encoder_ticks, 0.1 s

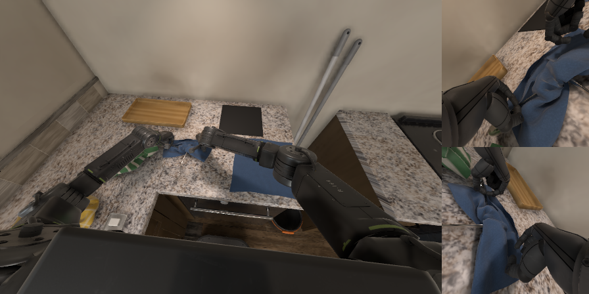R joints 60 -2 -89 63 34 -51 48, 543 146 937, -1 0 -100, 85 52 -1, 7, tips 15 25 90, 15 53 91, 5 36 62, -8 34 55, -18 33 50. L joints 23 48 -36 91 40 -50 20, 547 308 929, 0 0 -100, -99 14 0, 0, tips 15 -31 92, 16 -43 91, 5 -38 54, -8 -35 49, -18 -35 44. Torso joints 880. Base. Head 6 54. Camera 127 10 1540, 58 6 -81, 10 -100 0
2726,2023,1039,2764,2439,1471,2598,7,15,25,90,15,53,91,5,36,62,-8,34,55,-18,33,50,2306,2597,1642,3082,2501,1480,2278,0,15,-31,92,16,-43,91,5,-38,54,-8,-35,49,-18,-35,44,880,0,0,2048,2113,2666

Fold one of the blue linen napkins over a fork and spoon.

2722,1988,1040,2707,2442,1491,2585,7,15,26,90,15,53,91,5,37,63,-9,34,56,-18,33,51,2306,2596,1642,3082,2500,1480,2278,0,15,-37,89,17,-38,89,5,-38,54,-8,-34,49,-18,-34,44,880,0,0,2048,2113,2666
